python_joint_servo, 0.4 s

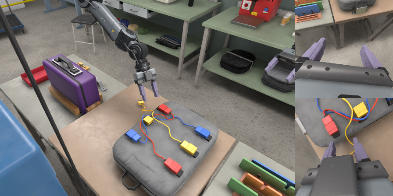R joints -21 53 -37 121 -8 -39 40, 297 -197 144, 46 28 -84, 52 -86 -1, 50. L joints -46 100 -49 115 38 19 -147, 186 382 220, 46 -60 -66, -85 -50 -13, 94. Torso joints 643. Base. Camera 982 -167 747, -74 -5 -67, -7 100 0
right.servo_j([-0.359, 0.921, -0.639, 2.109, -0.134, -0.688, 0.690])
right.gripper.move(0.050)
left.servo_j([-0.795, 1.753, -0.854, 2.007, 0.660, 0.338, -2.568])
left.gripper.move(0.094)
torso.move(0.643)
base.move(0.000, 0.000, 0.000)

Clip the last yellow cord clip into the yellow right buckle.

right.servo_j([-0.596, 0.939, -0.675, 2.027, 0.227, -0.507, 0.560])
left.servo_j([-0.795, 1.753, -0.855, 2.007, 0.662, 0.338, -2.568])
